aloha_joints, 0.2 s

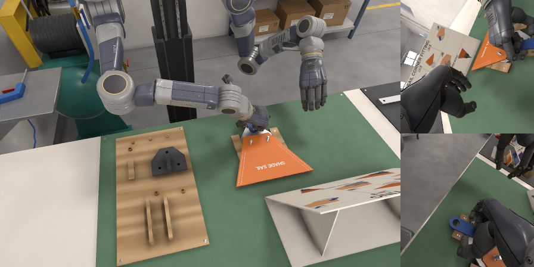R joints -6 73 -93 68 99 -50 -21, 368 203 3, -20 -2 -98, 0 100 -2, 25, tips 16 19 106, 17 74 107, 6 44 73, -10 40 64, -22 40 57. L joints 89 21 -43 120 54 -92 -56, 400 377 96, 33 18 -93, -83 52 -20, 30, tips 15 -24 125, 21 -69 126, 4 -69 125, -12 -70 122, -27 -72 109. Torso joints 625. Base. Camera 909 -79 699, -61 11 -78, 22 98 -3
[1.548, 0.361, -0.748, 2.094, 0.948, -1.608, -0.976, 0.31, 0.015, -0.024, 0.125, 0.021, -0.069, 0.126, 0.004, -0.069, 0.125, -0.012, -0.070, 0.122, -0.027, -0.072, 0.109, -0.103, 1.273, -1.625, 1.188, 1.722, -0.866, -0.365, 0.26, 0.016, 0.019, 0.106, 0.017, 0.074, 0.107, 0.006, 0.044, 0.073, -0.010, 0.040, 0.064, -0.022, 0.040, 0.057, 0.625, 0.000, 0.000, 0.000]

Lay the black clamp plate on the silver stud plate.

[1.550, 0.358, -0.749, 2.094, 0.947, -1.607, -0.980, 0.31, 0.015, -0.024, 0.125, 0.021, -0.069, 0.126, 0.004, -0.069, 0.126, -0.012, -0.070, 0.122, -0.027, -0.072, 0.109, -0.098, 1.313, -1.609, 1.214, 1.733, -0.893, -0.335, 0.26, 0.016, 0.019, 0.107, 0.016, 0.074, 0.107, 0.006, 0.043, 0.074, -0.010, 0.040, 0.065, -0.022, 0.040, 0.058, 0.626, 0.000, 0.000, 0.000]
